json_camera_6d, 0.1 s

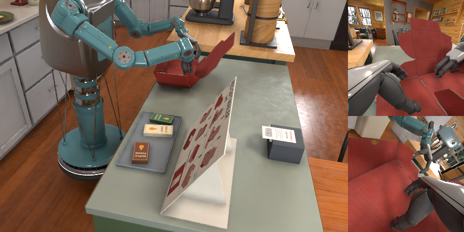R 69 -206 1608, 7 83 55, 20 -55 81, 77, tips 15 0 124, 21 91 125, 4 91 125. L 82 -344 1768, -19 96 -18, -97 -16 17, 76, tips 15 -1 124, 21 -92 125, 4 -92 126. Base. Camera 739, 4 -83 -56
{"right": {"position": [0.069, -0.206, 1.608], "rotation": [-0.978, -0.048, 0.203, 0.195, -0.551, 0.811], "gripper": 0.077, "thumb": [0.015, 0.000, 0.124], "index": [0.021, 0.091, 0.125], "middle": [0.004, 0.091, 0.125]}, "left": {"position": [0.082, -0.344, 1.768], "rotation": [-0.138, -0.207, -0.969, -0.971, -0.163, 0.173], "gripper": 0.076, "thumb": [0.015, -0.001, 0.124], "index": [0.021, -0.092, 0.125], "middle": [0.004, -0.092, 0.126]}, "base": [0.000, 0.000, 0.000]}

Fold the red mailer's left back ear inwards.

{"right": {"position": [0.068, -0.191, 1.614], "rotation": [-0.979, -0.055, 0.199, 0.195, -0.555, 0.809], "gripper": 0.073, "thumb": [0.015, 0.003, 0.125], "index": [0.021, 0.090, 0.125], "middle": [0.004, 0.091, 0.125]}, "left": {"position": [0.111, -0.354, 1.792], "rotation": [-0.232, -0.226, -0.946, -0.929, -0.235, 0.284], "gripper": 0.075, "thumb": [0.015, -0.002, 0.124], "index": [0.021, -0.092, 0.125], "middle": [0.004, -0.092, 0.126]}, "base": [0.000, 0.000, 0.000]}
